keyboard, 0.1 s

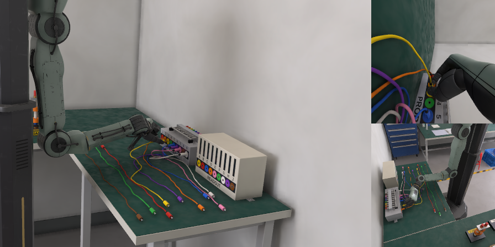R -71 609 1966, 66 58 48, -45 -20 87, 0, tips 18 44 148, 22 69 150, 8 54 76, -14 52 67. Base. Camera 663, 2 26 97, 100 -8 0

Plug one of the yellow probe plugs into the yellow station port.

> thumb 0 -5 3 index -1 5 3 middle 0 1 -1 ring 0 0 -1
